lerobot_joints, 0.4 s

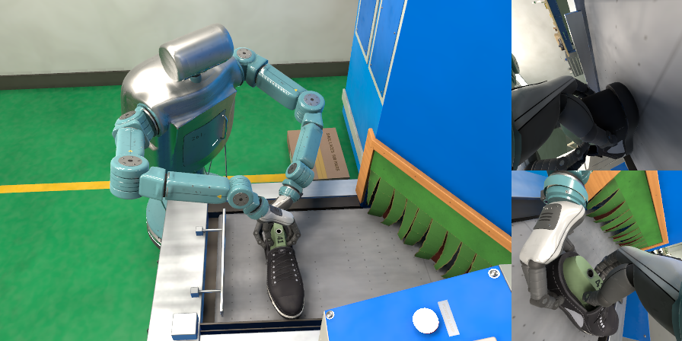R joints 135 37 -119 91 93 -39 2, 686 -164 104, 18 -16 -97, 65 76 0, 34, tips 15 21 125, 21 71 125, 4 70 126. L joints 99 10 -92 72 124 -22 -119, 656 -151 52, 68 -54 -49, 62 78 -1, 69, tips 14 2 124, 21 -82 125, 4 -83 125. Torso joints 88. Camera 1135 -699 1135, -49 49 -73, 73 69 -3
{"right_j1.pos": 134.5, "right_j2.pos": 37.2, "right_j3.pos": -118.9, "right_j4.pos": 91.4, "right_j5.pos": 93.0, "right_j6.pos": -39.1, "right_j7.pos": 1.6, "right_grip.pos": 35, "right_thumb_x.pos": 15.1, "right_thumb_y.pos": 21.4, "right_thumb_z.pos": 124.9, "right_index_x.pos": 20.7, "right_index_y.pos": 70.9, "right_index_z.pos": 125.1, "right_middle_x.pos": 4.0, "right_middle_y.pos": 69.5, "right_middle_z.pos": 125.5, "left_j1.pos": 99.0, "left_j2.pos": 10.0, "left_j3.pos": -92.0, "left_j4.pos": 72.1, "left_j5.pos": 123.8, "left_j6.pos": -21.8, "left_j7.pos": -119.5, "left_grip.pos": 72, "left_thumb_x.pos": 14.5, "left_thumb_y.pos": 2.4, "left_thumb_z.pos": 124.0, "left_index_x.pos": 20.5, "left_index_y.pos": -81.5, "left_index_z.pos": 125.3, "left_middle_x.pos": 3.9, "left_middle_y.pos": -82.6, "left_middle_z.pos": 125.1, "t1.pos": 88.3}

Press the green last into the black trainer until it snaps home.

{"right_j1.pos": 134.5, "right_j2.pos": 37.1, "right_j3.pos": -118.8, "right_j4.pos": 91.3, "right_j5.pos": 93.0, "right_j6.pos": -39.1, "right_j7.pos": 1.6, "right_grip.pos": 16, "right_thumb_x.pos": 19.5, "right_thumb_y.pos": 62.2, "right_thumb_z.pos": 107.3, "right_index_x.pos": 20.3, "right_index_y.pos": 48.7, "right_index_z.pos": 117.3, "right_middle_x.pos": 4.4, "right_middle_y.pos": 57.8, "right_middle_z.pos": 120.4, "left_j1.pos": 98.6, "left_j2.pos": 10.0, "left_j3.pos": -91.5, "left_j4.pos": 71.5, "left_j5.pos": 123.9, "left_j6.pos": -22.3, "left_j7.pos": -120.1, "left_grip.pos": 82, "left_thumb_x.pos": 14.9, "left_thumb_y.pos": 7.5, "left_thumb_z.pos": 123.9, "left_index_x.pos": 20.5, "left_index_y.pos": -90.9, "left_index_z.pos": 125.3, "left_middle_x.pos": 3.8, "left_middle_y.pos": -92.4, "left_middle_z.pos": 125.1, "t1.pos": 88.2}
